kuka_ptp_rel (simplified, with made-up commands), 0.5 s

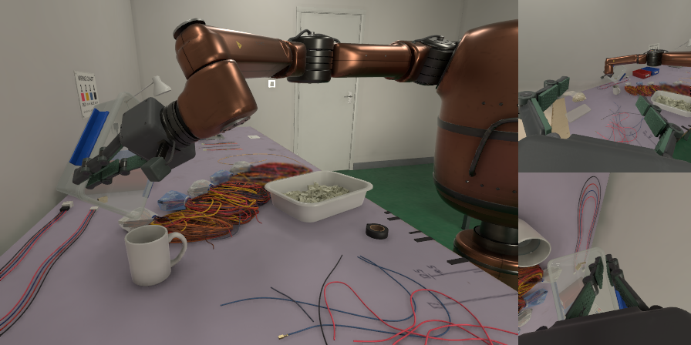R joints 78 58 -71 45 -150 75 -51, 787 -675 235, 29 -84 -45, 78 -6 62, 9. L joints 40 49 -4 107 -67 56 -58, 552 104 475, 31 -95 -7, -89 -26 -38, 138. Torso joints 391. Camera 1030 -198 373, -81 -50 -29, -52 85 -1

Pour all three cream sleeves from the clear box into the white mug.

R: PTP_REL {A1 -0.05, A2 -0.46, A3 -1.21, A4 0.81, A5 -1.54, A6 0.64, A7 1.75}
R: GRIP(0.0)
